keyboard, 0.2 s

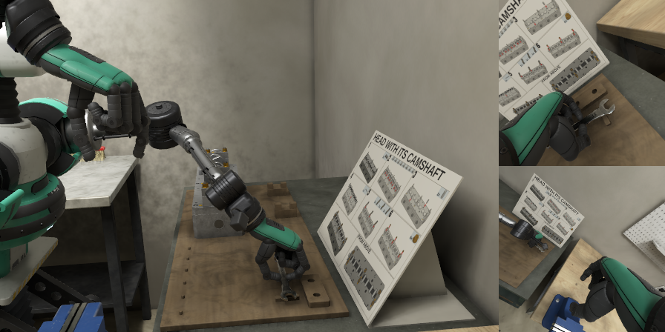R -181 126 588, 0 100 0, 100 0 7, 30, tips 15 16 125, 15 78 126, 6 44 74, -10 40 66, -22 39 59. L 48 465 840, 0 100 0, -100 0 -7, 2, tips 18 -34 106, 18 -58 108, 6 -45 64, -10 -42 57, -22 -41 53. Base. Camera 1341, -1 26 97, 100 5 0

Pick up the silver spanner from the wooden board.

L> f7 x2
